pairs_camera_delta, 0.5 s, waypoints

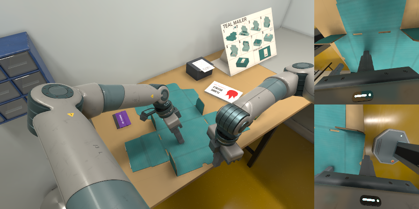R 225 223 700, 6 70 71, 34 65 -68, 0. L 101 154 793, 40 74 54, -31 -45 84, 0. Base. Camera 692, -6 -71 -71

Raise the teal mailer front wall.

R: position x=+1 y=+6 z=+11 rotation rx=-0.1 ry=+0.0 rz=+0.0 grip=+1 | L: position x=+1 y=+10 z=+7 rotation rx=+0.1 ry=+0.1 rz=+0.2 grip=+1 | base forward=+0 left=+0 turn_left=+0.0
